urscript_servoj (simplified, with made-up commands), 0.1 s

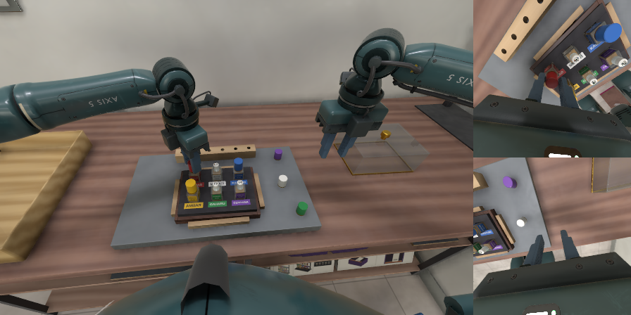R joints 96 59 -90 111 -85 93 -128, 425 -261 157, 0 0 -100, 0 -100 0, 34. L joints 89 24 -90 94 -91 90 -168, 463 63 113, 0 0 -100, -85 -53 0, 29. Torso joints 351. Base. Camera 110 -8 481, 70 -7 -71, -10 -99 0
right: servoj([1.6814, 1.0341, -1.5780, 1.9369, -1.4843, 1.6289, -2.2318])
right: rq_move(176)
left: servoj([1.5600, 0.4256, -1.5711, 1.6459, -1.5808, 1.5637, -2.9329])
left: rq_move(189)
set_torso([0.351])
set_base([0.000, 0.000, 0.0000])

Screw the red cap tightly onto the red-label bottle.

right: servoj([1.6793, 1.0346, -1.5793, 1.9377, -1.4864, 1.6264, -2.2317])
left: servoj([1.5686, 0.4256, -1.5793, 1.6470, -1.5746, 1.5587, -2.5481])
set_torso([0.352])
